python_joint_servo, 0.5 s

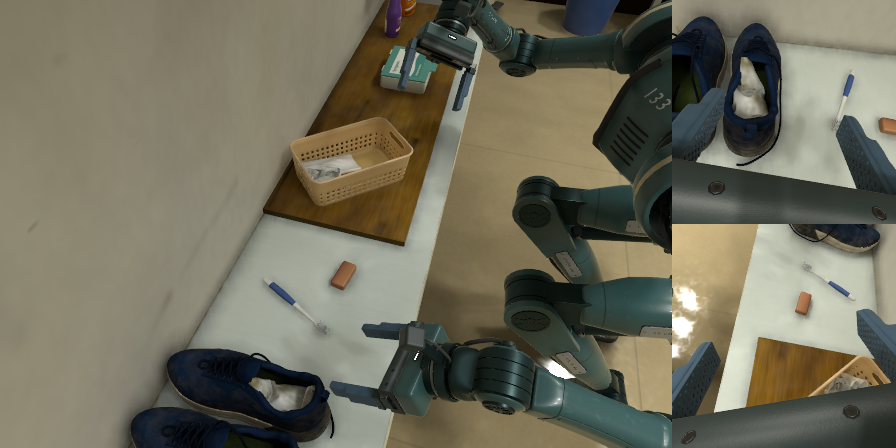R joints 60 25 -34 101 -90 86 -54, 469 -20 299, 5 78 -62, 89 25 38, 110. L joints -23 57 40 108 -102 52 -17, 462 506 197, 85 -14 -51, -17 -99 -2, 90. Torso joints 14. Camera 389 842 842, 20 -65 -73, -95 -30 0
right.servo_j([1.052, 0.444, -0.601, 1.771, -1.563, 1.508, -0.942])
right.gripper.move(0.110)
left.servo_j([-0.399, 0.994, 0.694, 1.890, -1.778, 0.913, -0.294])
left.gripper.move(0.090)
torso.move(0.014)

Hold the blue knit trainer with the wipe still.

left.servo_j([-0.269, 0.958, 0.441, 1.721, -1.886, 0.698, -0.287])
